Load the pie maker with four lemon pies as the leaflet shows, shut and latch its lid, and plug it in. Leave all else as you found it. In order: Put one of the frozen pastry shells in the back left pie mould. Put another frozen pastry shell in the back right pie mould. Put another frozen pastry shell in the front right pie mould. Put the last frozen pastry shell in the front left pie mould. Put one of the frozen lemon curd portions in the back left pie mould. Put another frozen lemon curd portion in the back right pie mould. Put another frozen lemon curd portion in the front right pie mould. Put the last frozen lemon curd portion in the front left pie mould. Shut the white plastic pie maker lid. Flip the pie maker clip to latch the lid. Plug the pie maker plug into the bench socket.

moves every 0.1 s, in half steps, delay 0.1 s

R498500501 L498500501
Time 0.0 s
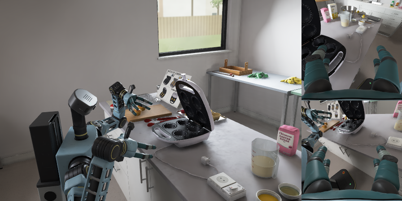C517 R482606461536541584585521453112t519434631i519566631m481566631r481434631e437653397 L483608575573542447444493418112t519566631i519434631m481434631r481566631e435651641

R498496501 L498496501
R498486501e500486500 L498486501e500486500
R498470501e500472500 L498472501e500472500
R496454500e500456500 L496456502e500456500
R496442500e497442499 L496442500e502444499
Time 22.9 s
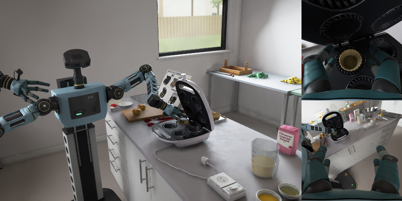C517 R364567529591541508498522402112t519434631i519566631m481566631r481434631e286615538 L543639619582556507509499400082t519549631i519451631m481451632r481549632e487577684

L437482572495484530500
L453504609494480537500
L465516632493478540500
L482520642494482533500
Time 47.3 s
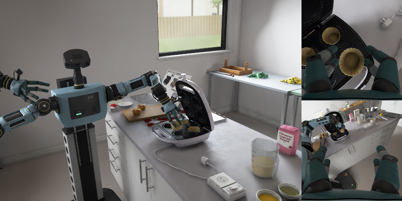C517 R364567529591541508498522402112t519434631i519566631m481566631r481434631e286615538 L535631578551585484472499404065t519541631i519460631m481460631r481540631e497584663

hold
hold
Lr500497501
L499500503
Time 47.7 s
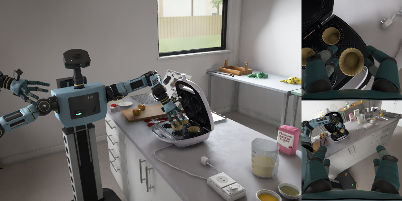C517 R364567529591541508498522402112t519434631i519566631m481566631r481434631e286615538 L535631578551585484472499404065t519541631i519460631m481460631r481540631e497584663

L512512508
L524526511502500499500r500497500
L528540514
L524546511m500502500e501502497
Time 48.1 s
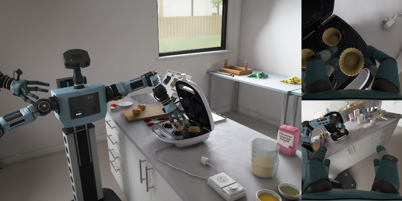C517 R363567529591541508498522402112t519434631i519566631m481566631r481434631e286615538 L537634579551585485472500404065t519541631i519460631m481460631r481540631e497584663

L515546509500500500500
L507542506r500498500
L502540504
L499536503
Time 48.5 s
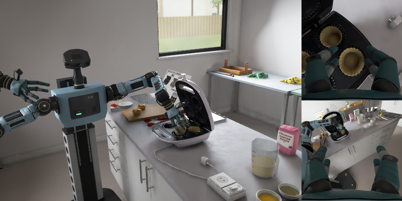C517 R364567529591541508498522402112t519434631i519566631m481566631r481434631e286615538 L540641580551585485472500404065t519541631i519460631m481460631r481540631e497585663

L499524503r500498499
hold
L497504503
hold
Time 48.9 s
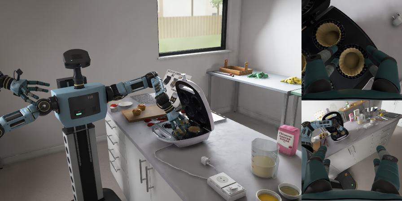C517 R364567529591541508498522402112t519434631i519566631m481566631r481434631e286615538 L540645580551585485472500404065t519541631i519460631m481460631r481540631e498586663

Lr500498500
hold
Lt500508500i500491500m500492500r500508501
Lm500491500r500509501
Lm500491500r500509500
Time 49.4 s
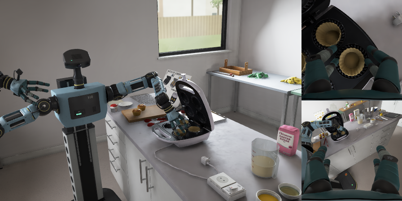C517 R364567529591541508498522402112t519434631i519566631m481566631r481434631e286615538 L540646580551585485472500404073t519545631i519456631m481457631r481543631e498586663

Lm500496500r500504500
hold
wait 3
Le498490494
L500500500e493474490
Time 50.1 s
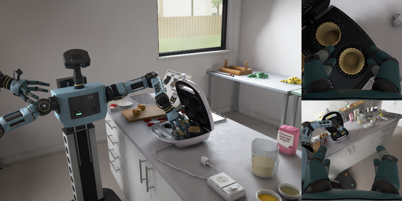C517 R364567529591541508498522402112t519434631i519566631m481566631r481434631e286615538 L540645580551585485472500404081t519549631i519451631m481451631r481549631e498586663

Le489456483
Le484444478
Le479436476
L494484500e478442479
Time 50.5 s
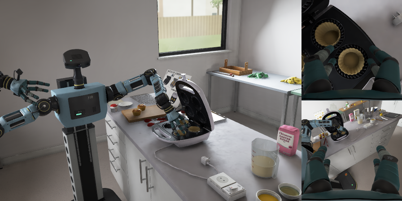C517 R364567529591541508498522402112t519434631i519566631m481566631r481434631e286615538 L540646580551585485471500404081t519549631i519451631m481451631r481549631e496580661

L484466498500498500500e482456488
L467448510500494500500e482466510
L448434531499490498500
L434426558499484498500
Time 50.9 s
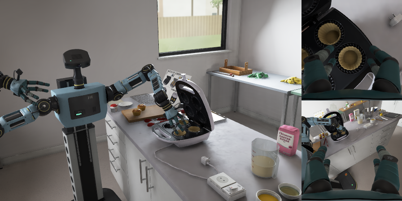C517 R364567528591541508498522402112t519434631i519566631m481566631r481434631e286615538 L537640580551585486473500404081t519549631i519451631m481451631r481549631e493572659

L422424578498478496500
L422426594499476498500
L428430607500476500500
L440436614501476502500
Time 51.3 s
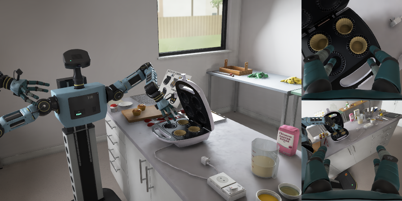C517 R363567529591541508499522402112t519434631i519566631m481566631r481434631e286615538 L525628592554583490484499401082t519549631i519451631m481451631r481549631e490571671

L452446618503478503500
L463454618504482505500e472556583
L471460621506484508500e443514587
L480464628504484509500e411476592
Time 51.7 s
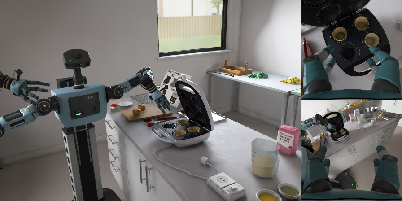C517 R364567529591541508499522402112t519434631i519566631m481566631r481434631e286615538 L518619611554584495494498400082t519549631i519451631m481451631r481549631e487582687

L491472638503482512500
L505480646501480513500
L521488647500480515500e393500576
L536498646500480515500e406508559
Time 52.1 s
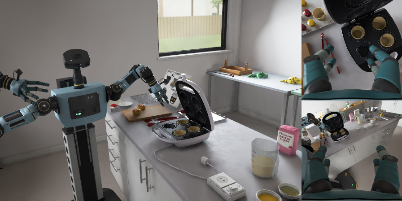C517 R363567529591541508499522402112t519434631i519566631m481566631r481434631e286615538 L517615632549587501503499400082t519549631i519451631m481451631r481549631e471578703

L550508639501480513500e427512542
L565518633502478510500
L578526623501478508500
L590534614502478506500
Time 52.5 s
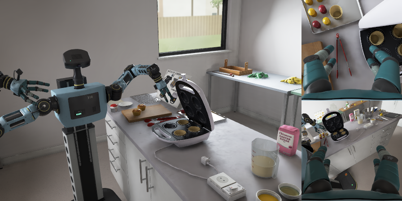C517 R363567529591541508498522402112t519434631i519566631m481566631r481434631e286615538 L525616654543590505514499401082t519549631i519451631m481451631r481549631e457579711

L599542601502478504500
L607548589503478501500
L615556571503480497500
L621562555506480493500
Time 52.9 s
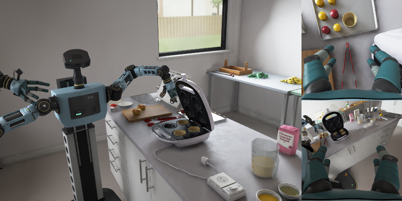C517 R363567529591541508498522402112t519434631i519566631m481566631r481434631e286615538 L541623670539592509526499403082t519549631i519451631m481451631r481549631e458580711

L625566543507482491500
L625568534506482489500
L622568527506484489500
L614564523504484490500
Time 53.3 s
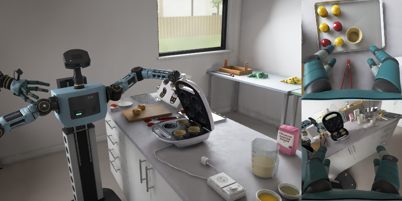C517 R364567529591541508498522402112t519434631i519566631m481566631r481434631e286615538 L561634676540590515536500407082t519549631i519451631m481451631r481549631e470583705

L595554519504488490500
L571540513503490492500
L543522508503494492500
hold
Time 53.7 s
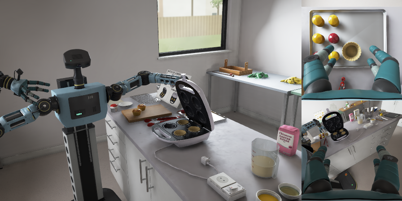C517 R364567529591541508498522402112t519434631i519566631m481566631r481434631e286615538 L576642679542589519542500409082t519549631i519451631m481451631r481549631e481590698

hold
hold
hold
L501502502
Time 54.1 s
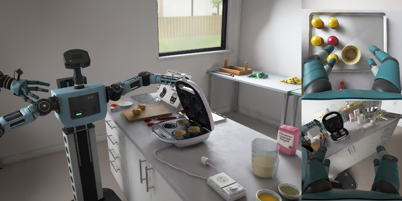C517 R364567529591541508498522402112t519434631i519566631m481566631r481434631e286615538 L578643680544588521543500410082t519549631i519451631m481451631r481549631e483591697

L502514506
L505528507
L506538508
L508544509
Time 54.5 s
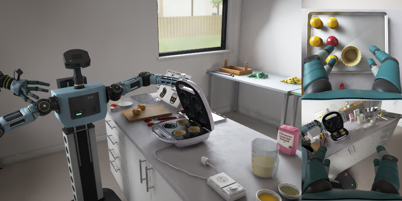C517 R364567529591541508498522402112t519434631i519566631m481566631r481434631e286615538 L578646680544588521543500410082t519549631i519451631m481451631r481549631e483591696

L508542508
L508540508
L507534506
L504530505
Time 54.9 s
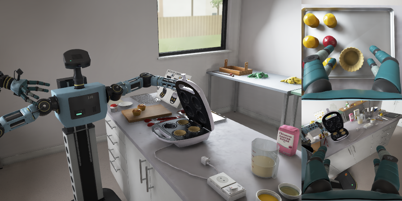C517 R364567529591541508498522402112t519434631i519566631m481566631r481434631e286615538 L580653681544588521543500410082t519549631i519451631m481451631r481549631e484593695

L502520504
hold
L499504503
hold
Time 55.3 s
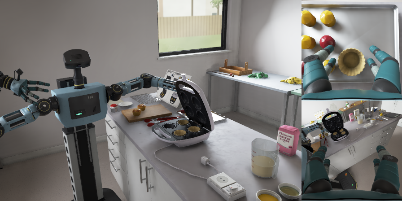C517 R364567529591541508498522402112t519434631i519566631m481566631r481434631e286615538 L581656682544588521543500410082t519549631i519451631m481451631r481549631e485594694

hold
hold
Lt500495500i500505500m500504500r500491500
hold
Lt500495500i500505500m500504500r500496500
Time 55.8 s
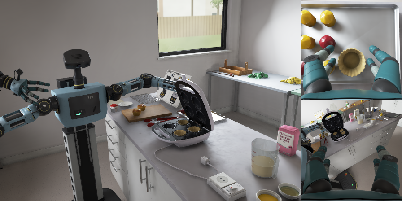C517 R364567529591541508498522402112t519434631i519566631m481566631r481434631e286615538 L581656682544587521543500410077t519546631i519453631m481452631r481546632e485594694

Lt500495500i500505500m500504500r500497500
Li500504500m500504500
Lm500504500
Lt500497500i500505500m500505500r500495500
Lt500494500i500510500m500510500r500489499
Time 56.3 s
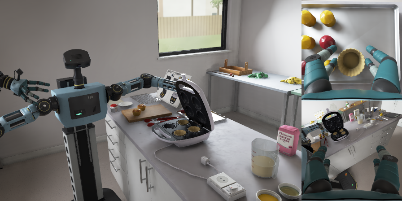C517 R364567529591541508498522402112t519434631i519566631m481566631r481434631e286615538 L581656682544587521543500410066t519541631i519458631m481456631r481542632e485594694

L497486499t500492499i500513499m500514499r500486498
L496468500t500502500i500498500m500503500r500499500
L493440499
L488410497m500503500
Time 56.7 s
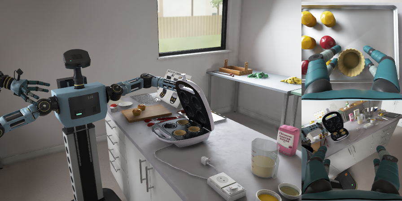C517 R364567529591541508498522402112t519434631i519566631m481566631r481434631e286615538 L581655682544588521543500410051t519535631i519468631m481458631r481541631e485594694

L469396494500502500500i500496500
L439396489500506500500m500504500e452462540
L407414485500508500500r500497500
L379442482500510500500r500497499
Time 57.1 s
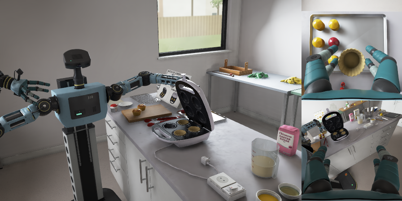C517 R364567529591541508498522402112t519434631i519566631m481566631r481434631e286615538 L577640680544587520542500409063t519540631i519460631m481458631r481542631e481590698

L361470474500512500500
L355488466500514500500r500497499
L356498452499514503500m500504499r500496500
L361500439500514504500e423480533
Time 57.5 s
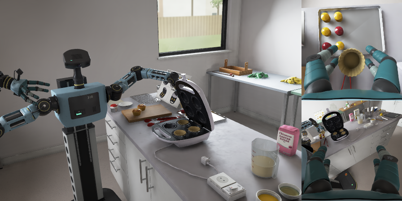C517 R364567529591541508498522402112t519434631i519566631m481566631r481434631e286615538 L557633676547586518536500407064t519540631i519460631m481459631r481542631e466581707

L372500424500514504500
L383500408499514503500
L397500394499514503500r500496500
L412500383499514503500m500504500
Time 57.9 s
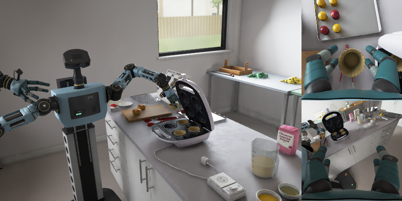C517 R364567529591541508498522402112t519434631i519566631m481566631r481434631e286615538 L536632665549586514528500404064t519540631i519460631m481459630r481542631e456578711

L427500373499514503500r500495500
L442500364497514503500m500504501e591524459
L460502359497514503500
L473502355499514503500r500495501
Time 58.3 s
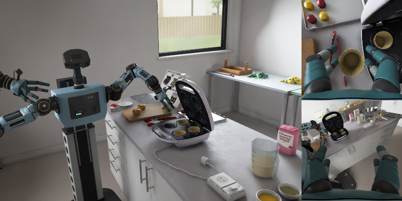C517 R363567529591541507498521402112t519434631i519566631m481566631r481434631e286615538 L524632645549586511521501402064t519540631i519460631m481459631r481541631e463578708

L487502356499514503500
L496500358499512503500
L501500374496510502500
L503502399496506502500r500496500
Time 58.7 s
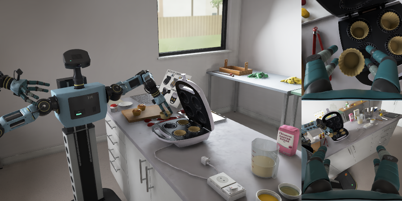C517 R364567529591541507498521402112t519434631i519566631m481566631r481434631e286615538 L521632622549587508513501401064t519540631i519460631m481459631r481540632e485591693

L502502432498504501500
L500500463
Lr500496499
hold
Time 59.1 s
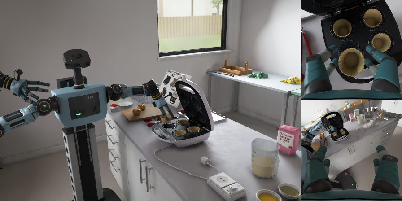C517 R364567528591541507498522402112t519434631i519566631m481566631r481434631e286615538 L521632608548588505510500401064t519540631i519460631m481460631r481540632e495609678

hold
hold
L516510506r500497500
L529522512m500503499
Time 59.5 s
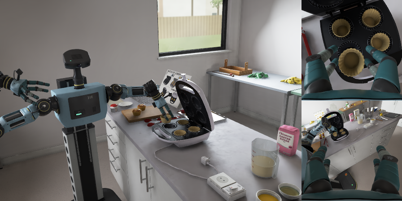C517 R364567529591541508498522402112t519434631i519566631m481566631r481434631e286615538 L521632608548588505510500400064t519540631i519460631m481460631r481540631e496610677

L532536515497500499500
L527544512
L517546508
L509544505m500503500
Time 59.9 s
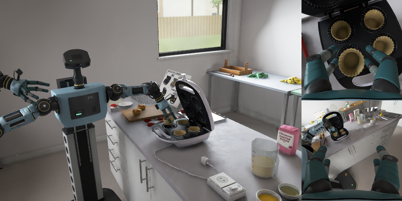C517 R364567529591541508498522402112t519434631i519566631m481566631r481434631e286615538 L526637609548587505510500400064t519540631i519460631m481460631r481540631e494607681

L501540502500500500500
L499536503
L499524503
L499514503
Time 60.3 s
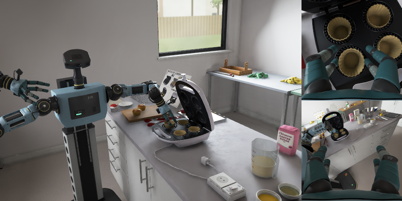C517 R364567529591541508498522402112t519434631i519566631m481566631r481434631e286615538 L527644609548587505510500401064t519540631i519460631m481460631r481540631e493606682

Lm500503501r500498500
hold
hold
Lt500505500i500495500m500498500r500502500
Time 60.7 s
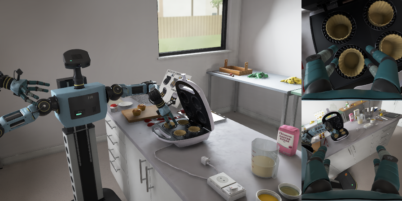C517 R364567529591541508498522402112t519434631i519566631m481566631r481434631e286615538 L527646609548587505510500401064t519540631i519460631m481460631r481540631e493606683

Lt500509500i500491500m500492500r500508500
Lm500491500r500509500
hold
hold
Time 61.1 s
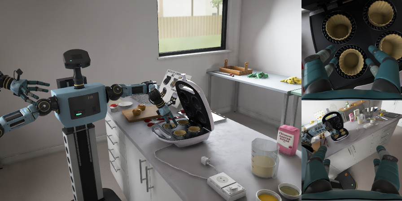C517 R364567529591541508498522402112t519434631i519566631m481566631r481434631e286615538 L527646609548587505510500401078t519548631i519453631m481454632r481546631e493606683

Lr500501500
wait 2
L488480498t500489500i500511500m500509500r500489500
L479464502500498500500t500488500i500512500m500511500r500488500
L476460532501494497500t500488500i500512500m500511500r500488500
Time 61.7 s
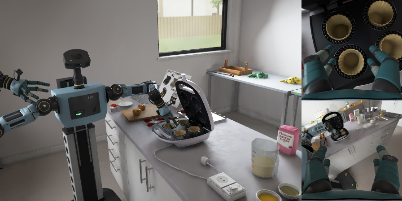C517 R364567529591541508498522402112t519434631i519566631m481566631r481434631e286615538 L527645609548587505510500401077t519547631i519453631m481452632r481547631e493606683

L482466571503490497500t500495500i500505500m500504500r500495500
L489478609504486494500t500497500i500503500m500504500r500496500e429368584
L497488632504484494500t500498500i500503500r500497500
L504494644504482494500t500494499i500509499m500509499r500491499
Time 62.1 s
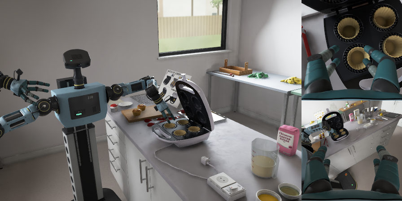C517 R364567529591541508498522402112t519434631i519566631m481566631r481434631e286615538 L524640617550586508514501401056t519536631i519463631m481462632r481537631e489594690

L514498646505482491500t500500499i500501500m500502500r500499500
L527500645507482491500t500502500
L536502641506482489500m500498500
L548504638507482486500
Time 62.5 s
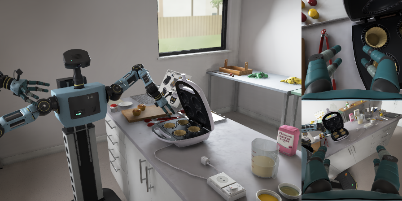C517 R363567529591541508498522402112t519434631i519566631m481566631r481434631e286615538 L526639640554583515523502403051t519534630i519467631m481466631r481533631e470576702

L557504634506482484500
L567506628507482482500
L577506621507482482500e480498509
L586508616509482481500
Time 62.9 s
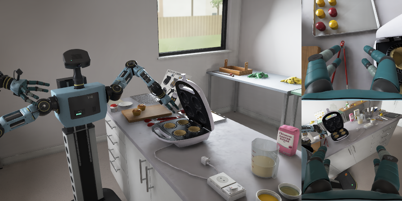C517 R363567529591541508498522402112t519434631i519566631m481566631r481434631e286615538 L535640662558578522533503406054t519535631i519465631m481465631r481534631e459571706

L594508610509482481500
L602510602511482480500
L608512596510482478500
L614512589510484478500
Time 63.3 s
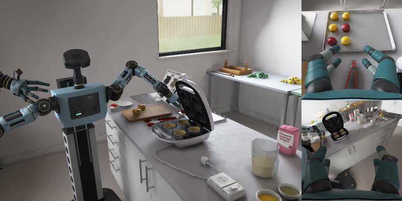C517 R363567529591541508498522402112t519434631i519566631m481566631r481434631e286615538 L550641680563571532543503410054t519535631i519465631m481465631r481534631e460572706

L616512584510484478500
L621512577509484479500
L624512572509484481500
L623512565509484481500
